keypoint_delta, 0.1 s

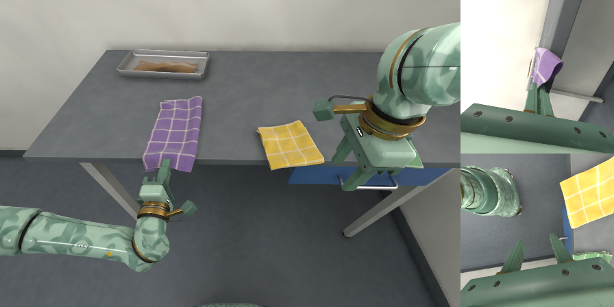R 215 329 215, -1 100 0, -1 0 100, 50. L -170 460 321, 1 2 100, 1 100 -2, 3. Base. Head 0 52. Camera 1324, 0 79 62, 100 0 0

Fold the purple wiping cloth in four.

R500500500 L501484499500507498500516500 E500500
